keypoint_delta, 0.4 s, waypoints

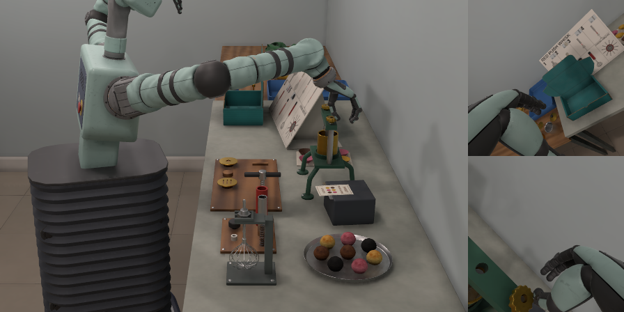R 290 600 1696, 0 100 0, 100 0 -3, 24, tips 12 30 101, 18 66 105, 3 67 106. L -247 437 2391, 0 100 0, -96 0 -28, 81, tips 13 10 103, 18 -89 104, 3 -90 105. Base. Camera 827, 0 39 92, 100 1 0

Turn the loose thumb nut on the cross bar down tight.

R495501512473501502528501501t499476503i500500500m500499500 L496499500500501499500500499 B499500500
